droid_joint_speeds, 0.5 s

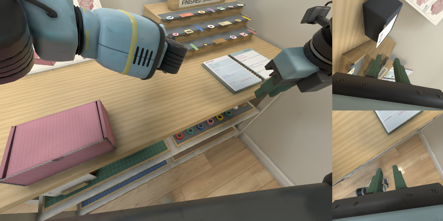R joints 149 68 -90 132 -83 93 -116, 429 -287 929, 27 0 -96, 0 -100 0, 25. L joints 146 -8 -128 72 -141 68 44, 745 -30 930, 97 13 -21, 15 33 93, 30. Torso joints 269. Base. Camera 228 -9 1161, 59 -7 -80, -11 -99 0

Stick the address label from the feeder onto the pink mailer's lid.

[0.00, 0.01, 0.00, 0.00, 0.00, 0.00, 0.00, 0.77, -0.30, -0.05, -0.01, -0.40, -0.15, -0.17, -0.29, 0.72, 0.002, 0.000, 0.000, 0.000]
